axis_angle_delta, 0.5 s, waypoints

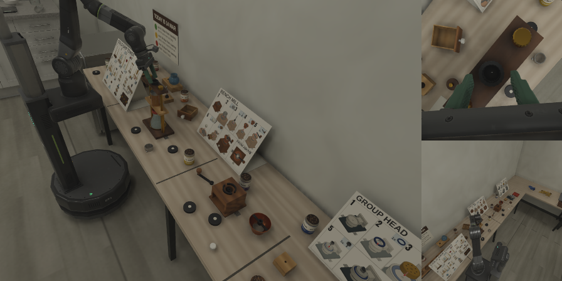R 337 -453 327, 20 -28 -94, -81 -58 0, 55. Base. Camera -330 -1575 982, 55 54 -64, 74 -67 7

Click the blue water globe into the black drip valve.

position: -4.0 6.0 2.1; rotation: 0.67 -0.73 0.09 0.1; gripper: 5.4
base: 0.0 0.0 0.0
